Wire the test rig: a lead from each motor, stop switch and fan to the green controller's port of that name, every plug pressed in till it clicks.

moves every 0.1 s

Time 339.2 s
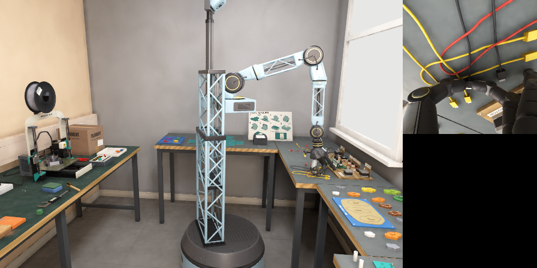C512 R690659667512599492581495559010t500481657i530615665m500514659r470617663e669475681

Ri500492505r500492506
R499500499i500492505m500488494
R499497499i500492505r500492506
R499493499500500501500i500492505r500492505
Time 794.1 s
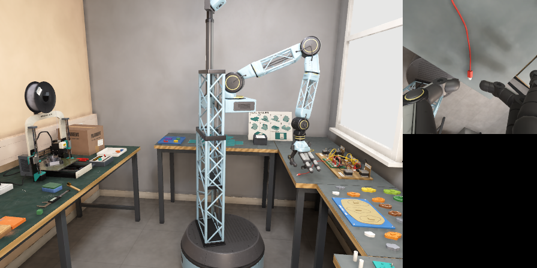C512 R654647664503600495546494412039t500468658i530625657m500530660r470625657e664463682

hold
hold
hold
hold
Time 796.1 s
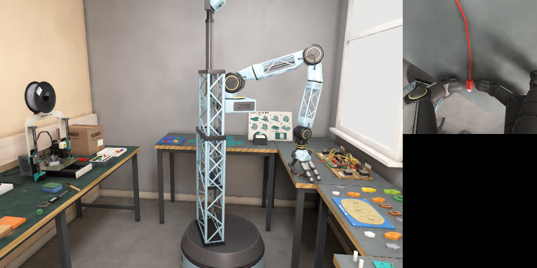C512 R655660662500600501549501413023t500475657i530625657m500521659r470625657e666475672

Rt500503501m500496501
Rt500504501
Rm500496501
Rt500504500m500496500
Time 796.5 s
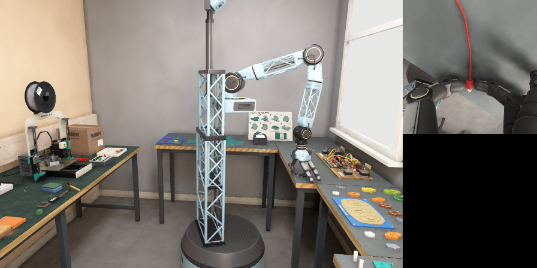C512 R654660662500600501549501413016t500478658i530625657m500517660r470625657e666475671

Rm500495500
R500502500t500504500m500496500
Rt500499500m500499500
Rt500501499i500497503m500497498r500498502
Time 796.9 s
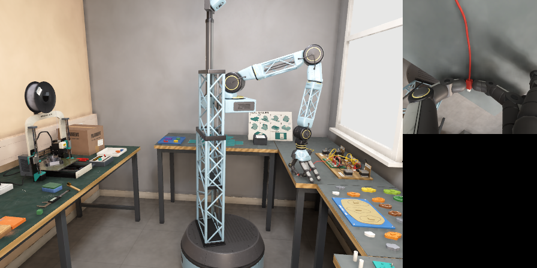C512 R654660662500600501549501413010t500480657i530625657m500514660r470625657e666475672

Ri500496504r500496503
Rt500502500i500494505m500496499r500495504
Ri500492506r500496503
Rr500493506
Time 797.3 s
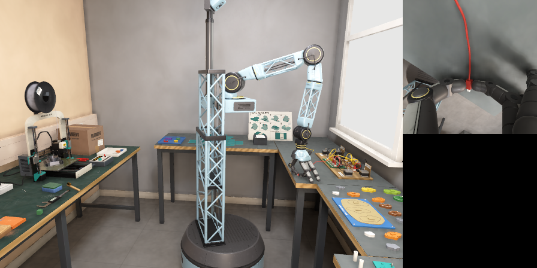C512 R654660662500600500549500413009t500480657i530620661m500513659r470621660e666475672

Rt500502500i500494505r500493506
hold
R499498501t500503500i500494505m500496499r500498502
R499493501i500495504
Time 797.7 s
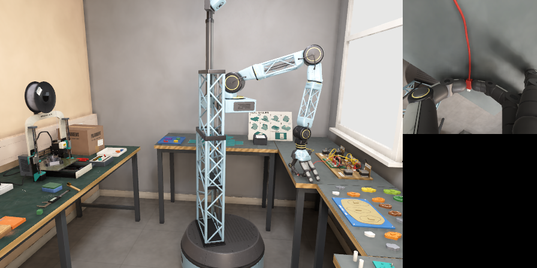C512 R654659662500600499549499413009t500481657i530617663m500513659r470619662e667475674

R499485501t500503499
R500479500t500503499m500495498
R500484500r500501499
hold
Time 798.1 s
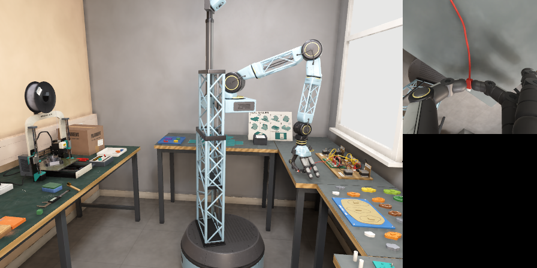C512 R654653662500600500549500413008t500481658i530614666m500513660r470616664e663468672

R500500500500500500500
hold
hold
R501487498499500501500
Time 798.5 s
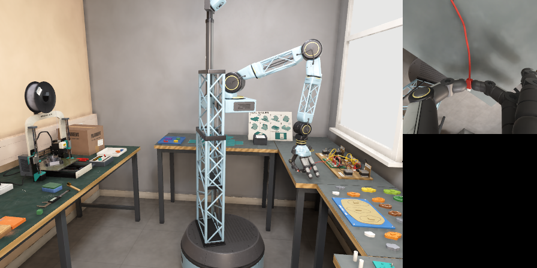C512 R654653662500600500549500413008t500481658i530614666m500513660r470614666e663468672

R501475496497500503500
R501473496492499510500
R500478497488498516500
R502482498489498519500e507493539
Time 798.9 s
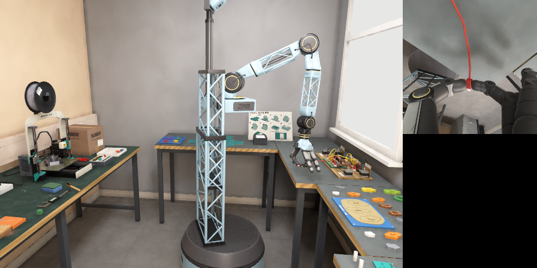C512 R654642660488599490550497414008t500481658i530614666m500513660r470614666e662459681

R500484496496499517500
R499485494504500515500e489495470
R498486492508500514500e487499460
R499489495511500510500e484500455
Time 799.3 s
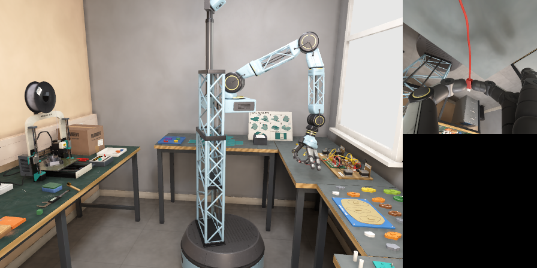C512 R653636658466594491551510414008t500481658i530614666m500513660r470614666e659457675

R499492497515501506500e480501450
R497493495517503504500e477503448
R497493494518503503500e477505451
R498493494520503501500e475508450
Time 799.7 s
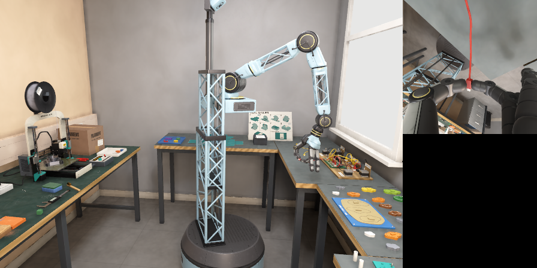C512 R653632657459590512547532418008t500481658i530614666m500513660r470614666e650457655

R498493494523504500500e473513448
R496493493525505500500e473518449
R496493492526505499500e470523447
R497493493524505498500e468524449
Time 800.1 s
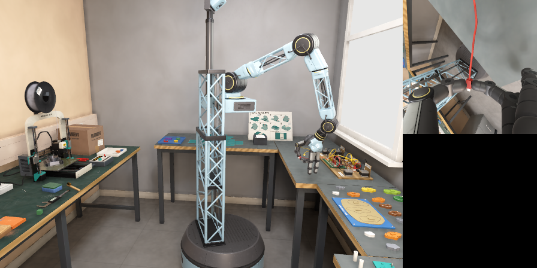C512 R652628655461581544543559432008t500481658i530614666m500513660r470614666e639464635

R497496495515504499500e478518467
Re491508487
hold
R500500501
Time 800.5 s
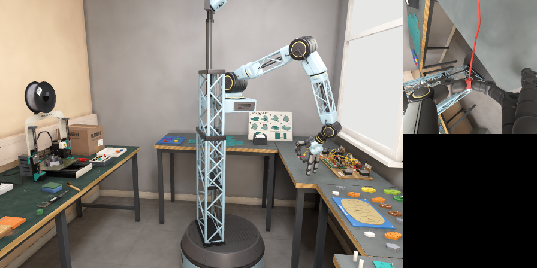C512 R651627655463574556541567438008t500481658i530614666m500513660r470614666e634468626

hold
hold
hold
R499500500
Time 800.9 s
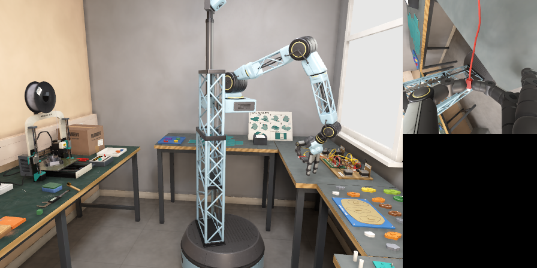C512 R651627654463574556541567438008t500481658i530614666m500513660r470614666e634468626

R496500498
R495500497
R495500497
R495500497
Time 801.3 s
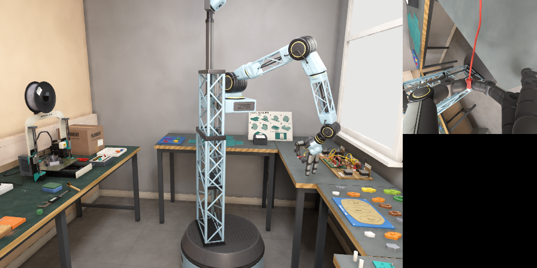C512 R649627653463574556541567438008t500481658i530614666m500513660r470614666e633468625

R495500497
R495500497
R495500497
R495499496
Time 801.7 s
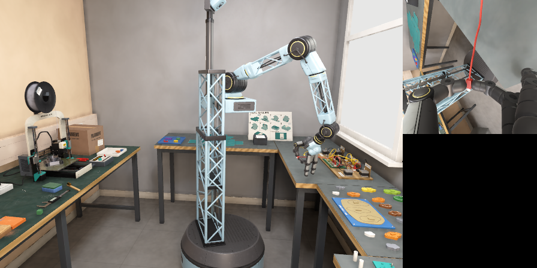C512 R647627652463574556541567438008t500481658i530614666m500513660r470614666e632468625

R495499496
R495500497
R495500497
R496500498
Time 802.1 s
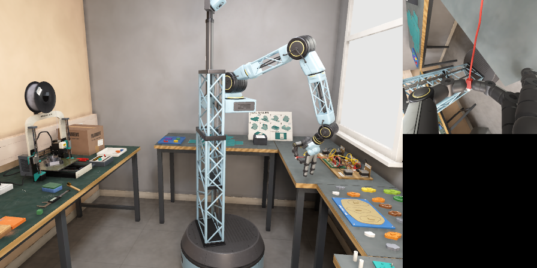C512 R645627650463574556541567438008t500481658i530614666m500513660r470614666e631467624

hold
hold
hold
R499500499
R498500498
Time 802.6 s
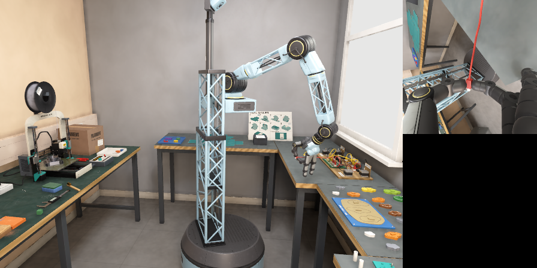C512 R645627650463574556541567438008t500481658i530614666m500513660r470614666e630467624

R497500498
R497500498
R496499498
R496499498
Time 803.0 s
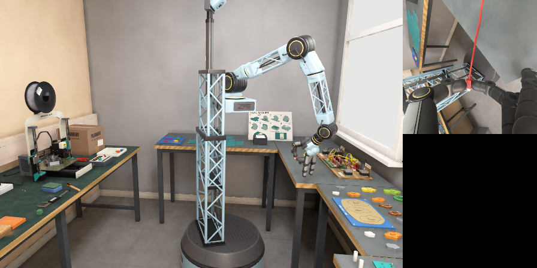C512 R643627649463574556541567438008t500481658i530614666m500513660r470614666e630467623

R497500498
R497500498
R497500498
R496500498m500494497
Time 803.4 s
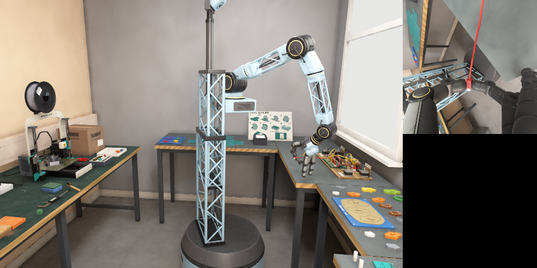C512 R642627648463574556541567438008t500481658i530614666m500513660r470614666e629467623

hold
hold
hold
R505509504493499496500
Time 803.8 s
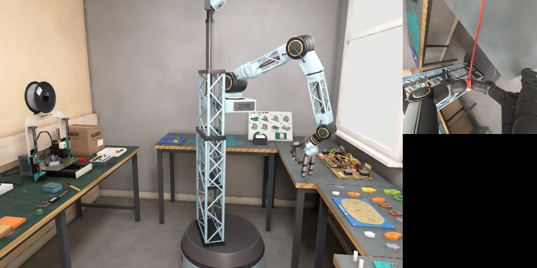C512 R642627648463574556541567438007t500481658i530614666m500512660r470614666e629467623

R511518508485499493500
R513521510479499490500
R512521509477499488500
R510521506477499486500
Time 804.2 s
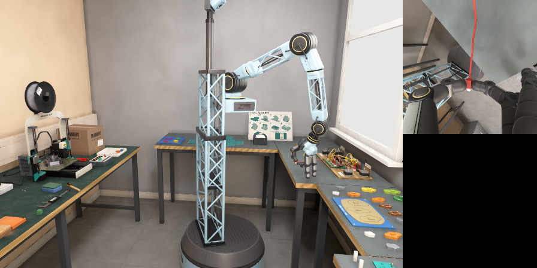C512 R647636651473590533550543424007t500481658i530614666m500512660r470614666e637461634

R509522506478499486500
R508523506478500486500
R508528506481500486500
R508532506484500486500
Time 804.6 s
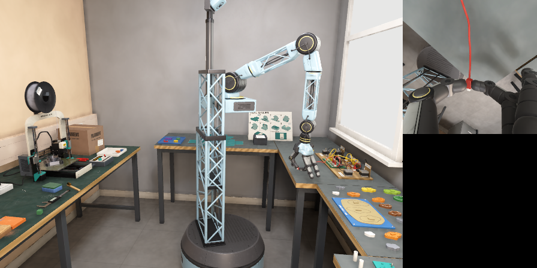C512 R651647653493600505555508417007t500481658i530614666m500512660r470614666e650462651

R505533503490500490500e528532521
R502529502495499495500m500496497r500503498
R501518501t500501500m500498499r500501499
R500506500499500499500t500499500m500501500r500499500
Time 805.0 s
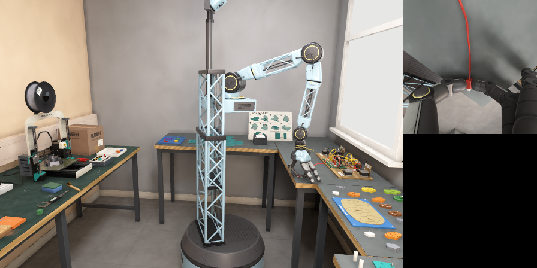C512 R652659654502600496556495417008t500481658i530614666m500513660r470615665e659474656

Rr500499501
R499500500t500499500m500501500
Rt500499500m500501500
Rt500497500m500503500
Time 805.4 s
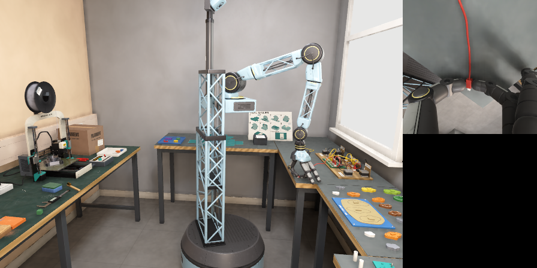C512 R652659654503600496556495417010t500480658i530614666m500514660r470615665e659474656

Rt500495500i500503498m500506500r500502498
Rt500497500i500507495r500506495
Rt500499500i500508494
Rt500501500i500506495r500505496
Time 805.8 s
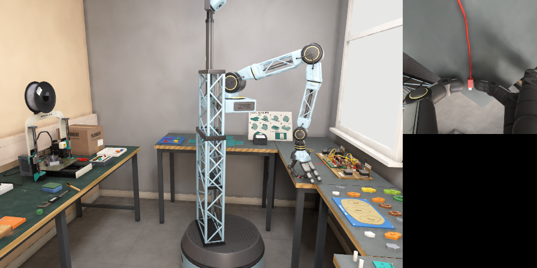C512 R652659653503600496556495417019t500477658i530620662m500519660r470616664e659474656

Ri500504496r500505496
Ri500503497r500505496
R500496500r500505496
R500490500r500505495
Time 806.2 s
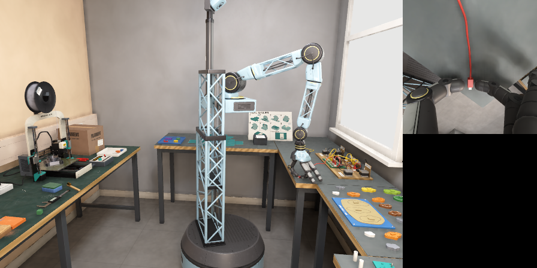C512 R652659653503600496556495417019t500478658i530624658m500520660r470621661e659473657

R500483501
R500477501r500504496
R500476500r500503497
R500479500r500503497
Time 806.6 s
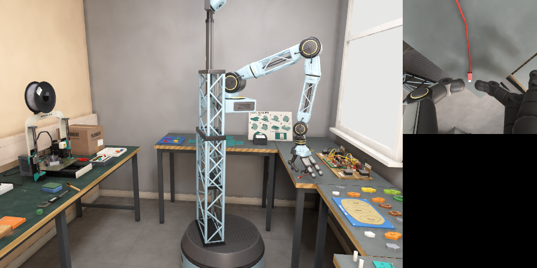C512 R652650654503600495556494417019t500478658i530624657m500520660r470620661e656465658

R499488500
R500496500r500503497
Rr500503497
Rr500506495
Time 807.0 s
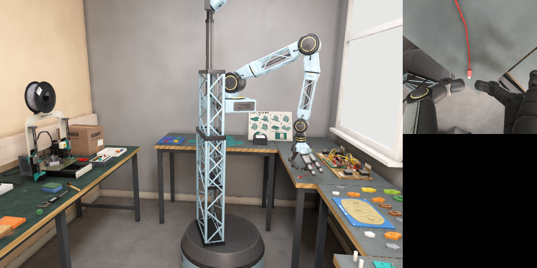C512 R652647654503600495556495417019t500478658i530624657m500520660r470618663e654461659

Rt500501500m500498500
R501501501501500506500m500498499
R503504501502499512500t500503499i500498502m500495498r500501499
R504504503500499515500t500502500i500501500m500498500r500501499
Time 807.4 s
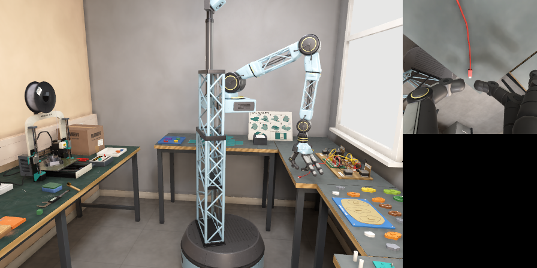C512 R653647654495600497556501417016t500479658i530624657m500518660r470624658e657462662

R504504503496498515500t500502499i500499501m500497499r500500499e526512550
R503503503494498515500t500500501i500501499m500501501r500501499e526515553
R503503502493498515500t500501500r500501499
R502503502491498513500e521520554
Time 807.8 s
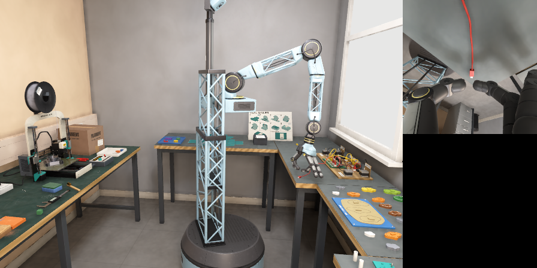C512 R653649654473596490557507418013t500480658i530623659m500517660r470624657e666468682

R502504503488497512500e519522557
R502503503486497511500e517525559
R502503502485497511500e515528559
R501505502483496511500e513535562
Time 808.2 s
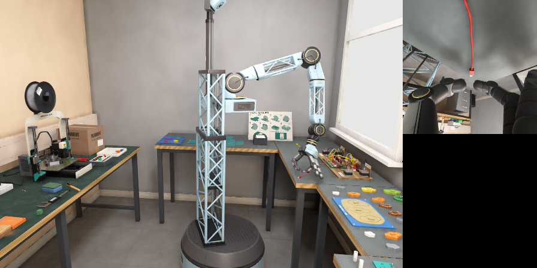C512 R654650655459587472559502420013t500480658i530623659m500517660r470624657e673478705

R501506503480495511500e510540564
R502506503480495510500e506541558
R501508502484496507500e503538548
R500508501490497504500e501529533
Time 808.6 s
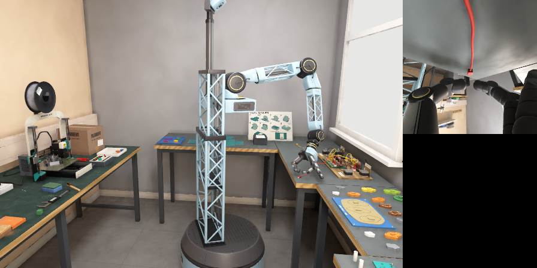C512 R654652655451570449564490424013t500480658i530623659m500517660r470624657e676494727

R499504500495498502500e500515516
R500501500
hold
hold
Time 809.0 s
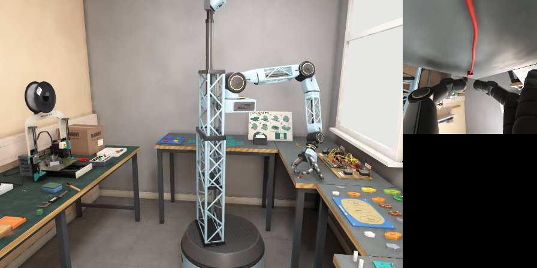C512 R654653655451567445566488426013t500480658i530623659m500517660r470624657e676498731

R501509499500499500500
R501516498500498500500
R501513499500498500500
hold
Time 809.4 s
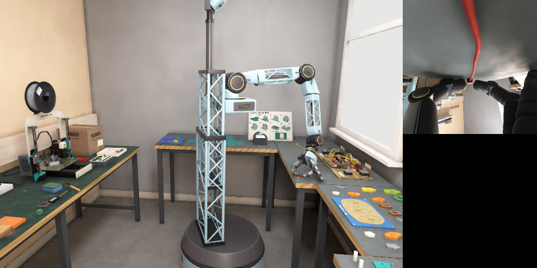C512 R654658654451567444567488427013t500480658i530623659m500517660r470624657e676502732

R500500500
hold
Ri500503497
R500501500
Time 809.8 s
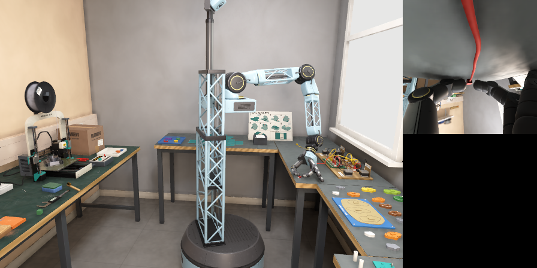C512 R655658654452567444568487427013t500481658i530623659m500517660r470624657e676502732

R500502500
Ri500503496
hold
Rt500500501i500504496
Ri500504495
Ri500504495
Ri500504494
Rt500501501i500503496m500498500
R500501499t500504500i500502498m500495500
hold
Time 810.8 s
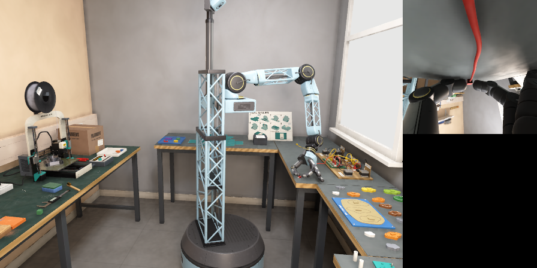C512 R654658654452567444568487427010t500482658i530623659m500515660r470624657e676502732

Rt500504500i500502498m500495500
Rt500504500m500495500
Rt500499500m500499499
Rt500501498i500501499m500495496r500498502
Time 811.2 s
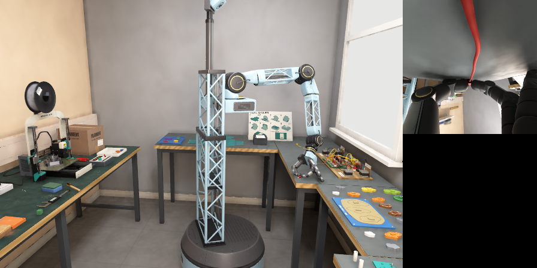C512 R655658654452567444568487427004t500485658i530622659m500512661r470624657e676502732

Rt500503498i500499500m500493496r500496504
Ri500499501r500494505
R499497500t500504498i500499501m500493497r500496503
R499493500t500505498i500498501m500492497
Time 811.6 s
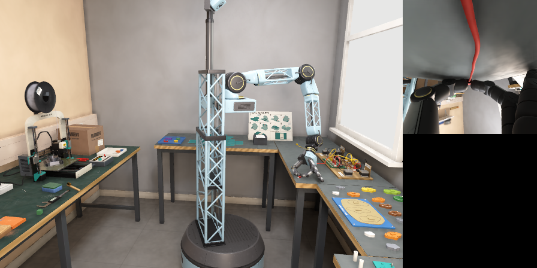C512 R655657654452567443568487428004t500484658i530621660m500512660r470619662e676502733

R499487500t500506497m500492496r500496503
R500484500i500498501m500491495r500495504
R500489500t500507496i500499500m500490494r500492506
Ri500501500m500489494r500493505
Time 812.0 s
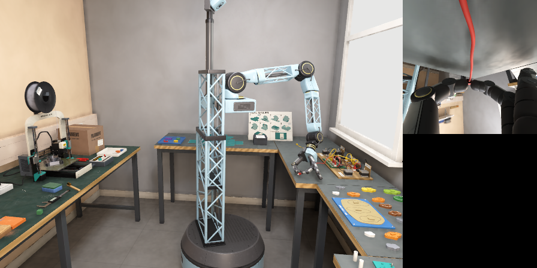C512 R654652654452567444568488427004t500484658i530612667m500512660r470614666e676497733

R500500500t500508496i500501499r500493504
Ri500500499m500488493r500494504
Rt500509495i500496503m500487492r500493504
R501499502i500492505m500486492r500493504
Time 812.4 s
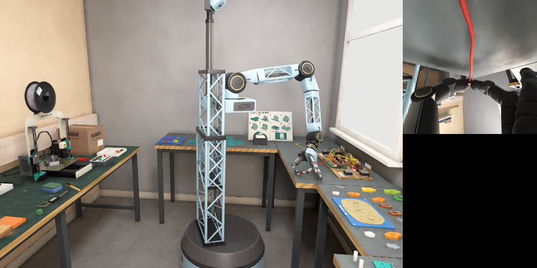C512 R654652654452567444568488427004t500484658i530612667m500512660r470606671e676497732

R506492509502501499500
R511484518504501496500i500496502r500494503
R515477524508502492500t500510494i500495502m500484491r500495502
R517474528511503489500i500494503m500486492r500495502
